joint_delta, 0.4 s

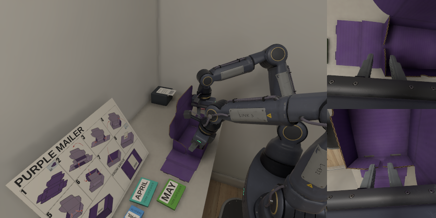R joints 3 28 27 92 -31 76 -57, 454 -142 67, -6 0 -100, 100 3 -6, 25. L joints -79 18 -59 115 -6 41 24, 416 89 87, 35 -11 -93, 0 -99 12, 34. Torso joints 352. Base. Camera 261 641 628, 40 -74 -54, -88 -48 0

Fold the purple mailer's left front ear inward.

R503509497504501497501501 L419589455543421392621500 T499 B500500500
